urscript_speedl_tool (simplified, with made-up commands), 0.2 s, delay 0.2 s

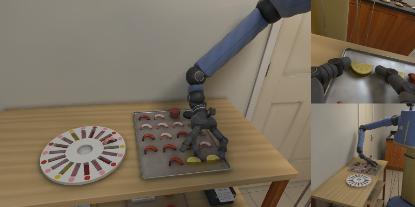R 230 537 579, 14 42 -90, -96 -16 -23, 94, tips 0 -36 175, 15 125 156, -15 36 178. Base. Camera 567, 2 49 87, 100 -3 0

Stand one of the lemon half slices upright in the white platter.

speedl(in_tool([0.000, 0.000, 0.000, 0.00, 0.00, 0.00]), a=5)
rq_move(100)
set_thumb([0.000, 0.015, 0.000])
set_index([0.000, 0.000, 0.000])
set_middle([0.000, 0.000, 0.000])
set_base([0.000, 0.000, 0.00])
